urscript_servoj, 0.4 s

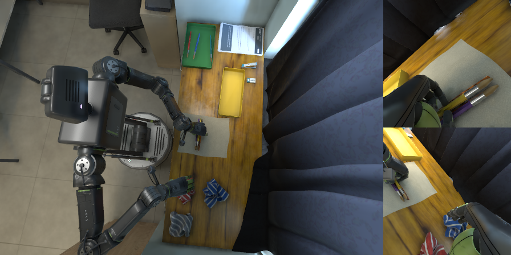R joints 93 80 -84 130 -104 64 -147, 410 -270 951, -1 0 -100, 94 34 -1, 96, tips 15 -12 123, 21 106 124, 4 106 125, -13 107 122, -28 104 102. L joints 37 10 -53 98 6 -89 51, 495 4 758, 0 1 -100, -100 5 0, 1, tips 17 -35 106, 19 -57 107, 6 -45 64, -10 -41 57, -22 -41 52. Torso joints 353. Base. Camera 467 -190 1922, -2 20 -98, 100 8 0
servoj([1.6156, 1.3949, -1.4742, 2.2625, -1.8102, 1.1245, -2.5585]) # right
rq_move(0) # right
set_thumb([0.015, -0.012, 0.123]) # right
set_index([0.021, 0.106, 0.124]) # right
set_middle([0.004, 0.106, 0.125]) # right
set_ring([-0.013, 0.107, 0.122]) # right
set_little([-0.028, 0.104, 0.102]) # right
servoj([0.6386, 0.1739, -0.9278, 1.7118, 0.1120, -1.5492, 0.8948]) # left
rq_move(252) # left
set_thumb([0.017, -0.035, 0.106]) # left
set_index([0.019, -0.057, 0.107]) # left
set_middle([0.006, -0.045, 0.064]) # left
set_ring([-0.010, -0.041, 0.057]) # left
set_little([-0.022, -0.041, 0.052]) # left
set_torso([0.353])
set_base([0.000, 0.000, 0.0000])

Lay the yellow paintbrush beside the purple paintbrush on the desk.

rq_move(243) # left
set_thumb([0.017, -0.031, 0.107]) # left
set_index([0.018, -0.060, 0.107]) # left
set_ring([-0.010, -0.042, 0.057]) # left
set_little([-0.021, -0.041, 0.052]) # left
set_base([0.000, 0.000, 0.0001])
